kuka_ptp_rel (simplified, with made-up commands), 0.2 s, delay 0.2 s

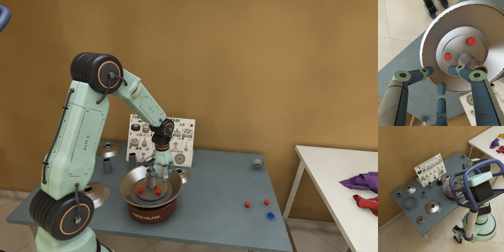R joints 29 16 120 7 37 -57, 347 -196 237, 1 0 -100, 92 40 1, 35, tips 0 -25 146, 23 11 146, -21 14 146. Torso joints 269. Base. Camera -441 -356 913, 88 6 -47, 9 -100 4

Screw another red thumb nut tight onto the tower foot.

PTP_REL {A1 3.82, A2 0.38, A3 -2.55, A4 -0.09, A5 2.41, A6 4.14}
GRIP(36.7)
